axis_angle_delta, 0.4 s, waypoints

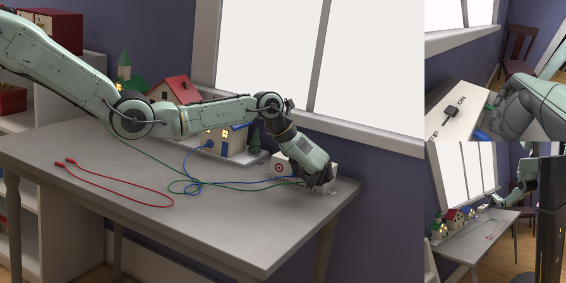R 854 -294 825, 37 20 -91, 30 -95 -9, 0, tips 21 42 129, 24 68 132, 8 54 75, -14 52 67. Base. Camera -142 -1081 1347, 59 73 -33, 79 -60 9

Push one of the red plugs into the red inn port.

position: -5.5 0.2 3.0; rotation: 0.62 -0.16 0.77 0.4; gripper: 0.7; thumb: 0.1 -0.6 0.0; index: -0.1 0.7 -0.1; middle: 0.0 -0.2 0.9; ring: 0.0 -0.1 0.6
base: 0.0 0.0 0.0
